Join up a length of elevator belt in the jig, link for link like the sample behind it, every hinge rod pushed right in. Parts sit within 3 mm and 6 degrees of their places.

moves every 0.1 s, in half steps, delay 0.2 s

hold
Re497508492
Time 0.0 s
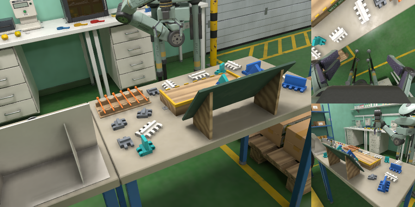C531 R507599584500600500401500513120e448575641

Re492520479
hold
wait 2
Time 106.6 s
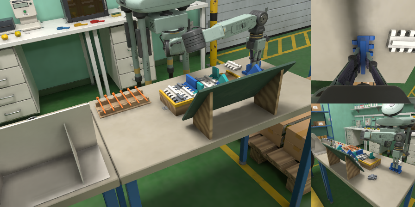C531 R617645570501600500457500590012e534592533

R496466496500498500500
R483446483500488500500
R461438463500470500500
R444440443500454500500
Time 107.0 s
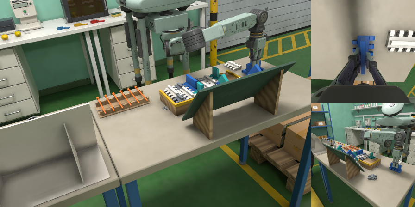C531 R616641569501600500456501590011e533590533

R434444433500442503500
R431448431500434503500
R429452429499430501500e431508494
R426458427499430501500e425494503
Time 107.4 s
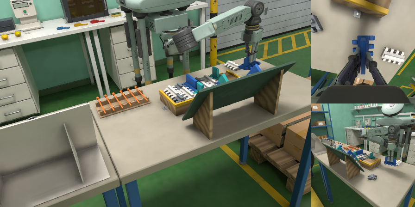C531 R605628557501600500428501569011e520592531

R426462427499428501500e420482512
R428468428500430503500e424480516
R428470428500430503500e432486516
R428476428499430501500e435494515
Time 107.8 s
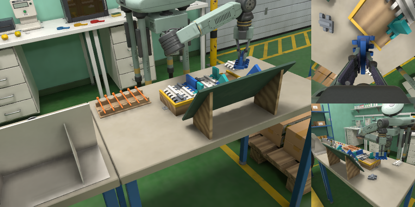C531 R590620542501600500403501526011e504590532

R429486429500430500500e438500515
R435508435500438500500e438498518
R447538449499454501500e446516510
R463558470499470501500e455522507
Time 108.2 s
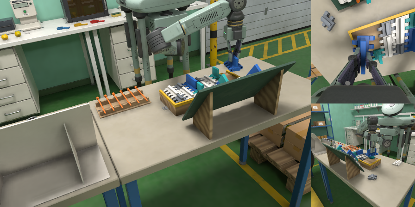C531 R575616528500600501403501477011e490590535

R477562492e463510509
R489544503e473494513
R494520506
hold
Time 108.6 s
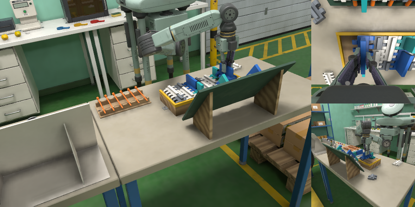C531 R568627522500600500408500460011e483592537

R500500500
hold
hold
R503502500
R503504500
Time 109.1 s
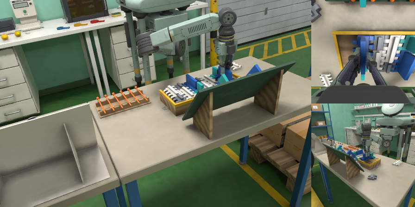C531 R568629523500600500408500461011e482592538

R500508500
R499510501
R499512501
R500510500
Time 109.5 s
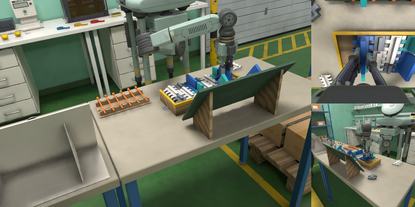C531 R568630523500600500408500461011e482592537

R500510500
R500510500
R500512500
hold
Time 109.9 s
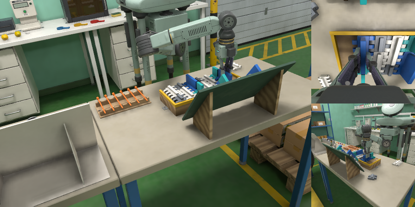C531 R568633523500600500408500461011e482593537

R500504500
hold
hold
R500502500500500500521
hold
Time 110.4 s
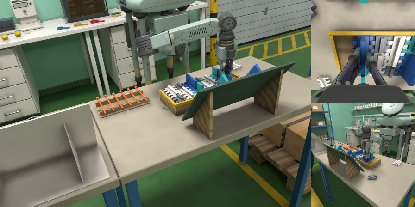C531 R568634523500600500408500461011e481594537

hold
hold
hold
hold
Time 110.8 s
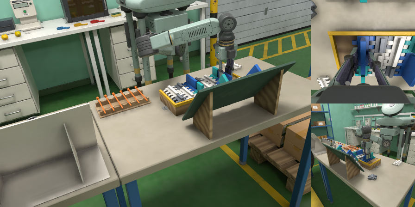C531 R568634523500600500408500461033e481594537

R500484500
R501458499
R513438501500498500500
R530434506500494500500
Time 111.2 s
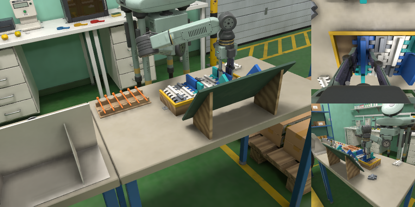C531 R568630523500600500408500461032e482592537

R557450510500488500500
R584476514500480500500
R599506515500474500500
R606524516500472500500
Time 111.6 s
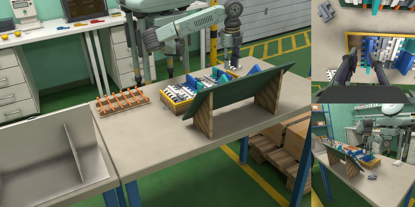C531 R579620525500600501412500453032e494587535

R604532513499472499500e593506484
R605538506499472499500
R603540491499472499500
R594544471499472499500
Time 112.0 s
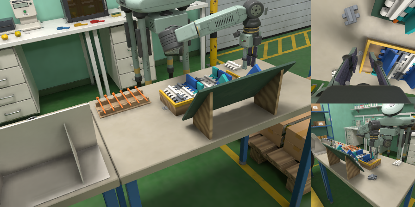C531 R600626527500600501423500436033e514589532

R581544450499474499500
R562546429499476499500
R541546431499480499500
R523548450
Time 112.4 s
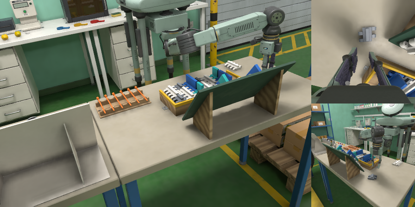C531 R617635518499600501436500423033e531595531

R511538471497496497500
R503520489
hold
hold
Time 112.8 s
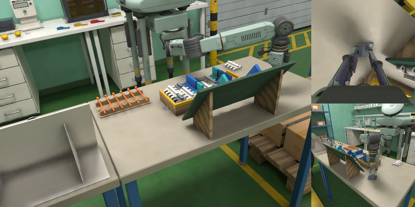C531 R621642512500600500440500420032e535599530

R499500499
R499506499
R500516500
R499524501
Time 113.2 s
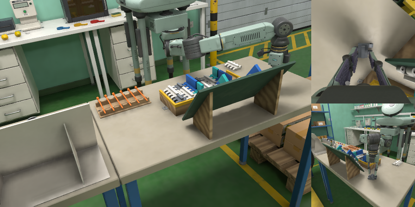C531 R621642511500600500440500420032e534599530

R499526501500502500500
R500520500
R500512500
R500504500
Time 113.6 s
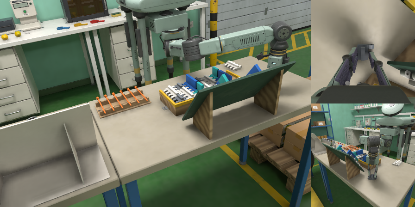C531 R621647512500600500439500421032e533602530

hold
R500500500500500500467
hold
hold
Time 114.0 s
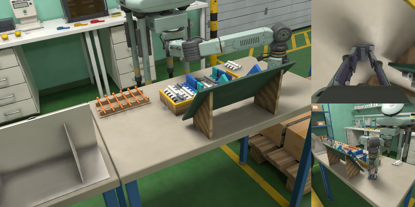C531 R621647512500600500439500421032e533602529

hold
hold
hold
hold
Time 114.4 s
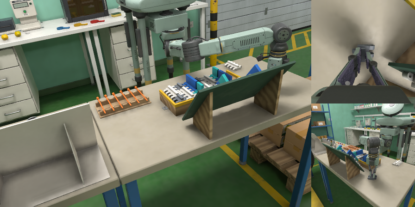C531 R620647512500600500439500421012e533602529

hold
R500496500
R499480501
R497460509500502500500
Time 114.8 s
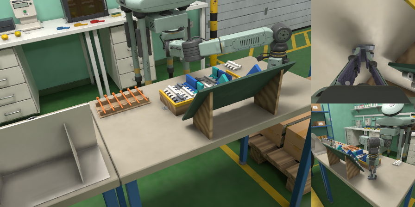C531 R620647512500600500439500421011e533602529

R488446530500508500500
R477444553500514500500
R457444565500522500500
R442448563501530501500
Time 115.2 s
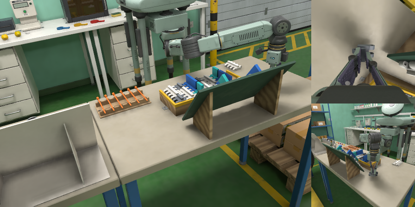C531 R618638517500600499435500424011e531597530

R422454547501534501500
R411464526504534501500
R400474504504536501500
R398484485501536501500
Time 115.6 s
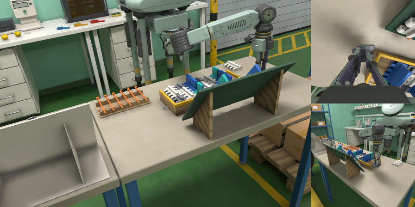C531 R604628527501600499420500440011e516590531

R409494476501530501500
R423504476501524501500e428498514
R453520483501514501500
R476532491
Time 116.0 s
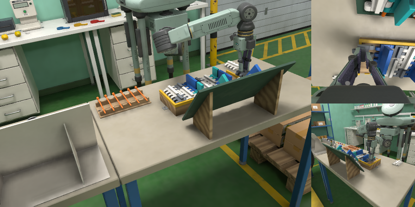C531 R585627523500600500409500458011e498589533

R493526496
hold
hold
hold
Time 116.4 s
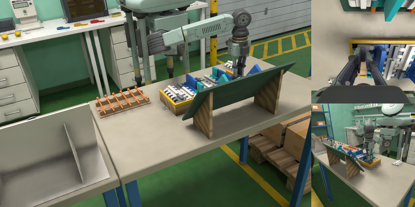C531 R582631522500600500408500460011e495591534

hold
R500502500
R500504503
R500506503
R499508501
R499512501
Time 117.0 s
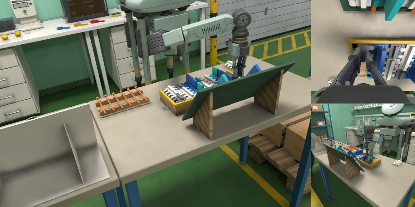C531 R582632522500600500408500460011e495591533

R500512500
R500512500
R501512499
R499512499
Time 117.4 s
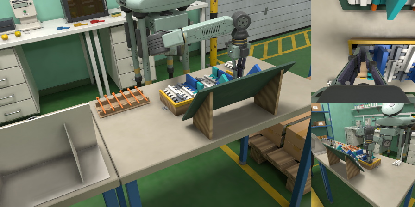C531 R582634522500600500408500460011e494592533

R500510500
R500506500
hold
hold
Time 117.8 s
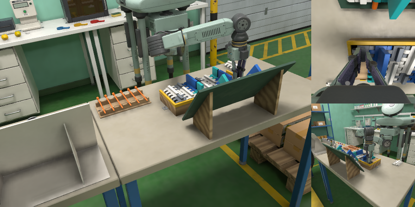C531 R582636522500600500408500460011e494593533

R500500500500502500521
hold
hold
hold
hold
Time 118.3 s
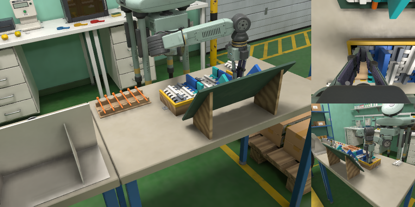C531 R582636522500600500408500461022e494593533

hold
R501488501
R502464504
R505456524
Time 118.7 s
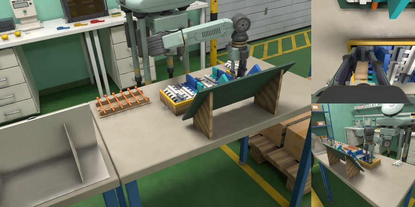C531 R582636522500600500408500461032e494593533

R511470555
R519488584500498500500
R522498604
R524504614
